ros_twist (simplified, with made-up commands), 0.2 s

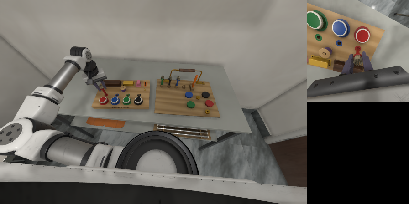R 655 360 109, 0 0 -100, -55 83 0, 25. Base. Head 4 56. Camera 241 5 598, 56 4 -83, 7 -100 0

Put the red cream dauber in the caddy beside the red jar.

twist: {linear: {x: -0.001, y: 0.001, z: -0.025}, angular: {x: 0.00, y: 0.00, z: 0.00}}
gripper: {position: 0.021}
cmd_vel: {linear: {x: 0.000, y: 0.000}, angular: {z: 0.00}}
head: {pan: 0.00, tilt: 0.00}
